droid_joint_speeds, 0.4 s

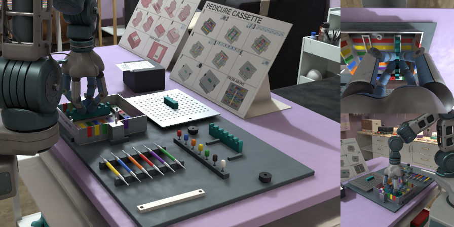R joints 34 -81 4 128 -1 48 2, 395 123 59, 0 1 -100, 70 71 1, 14, tips 0 -16 155, 17 0 156, 0 17 156, -16 0 156. Torso joints 552. Base. Camera -19 -1006 544, 48 79 -39, 86 -51 2

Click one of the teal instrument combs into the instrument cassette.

[0.00, 0.01, 0.06, 0.03, -0.01, -0.10, -0.02, 1.00, 0.000, 0.000, 0.000, 0.000, 0.000, 0.000, 0.000, 0.000, 0.000, 0.000, 0.000, 0.000, 0.000, 0.000, 0.000, 0.000]
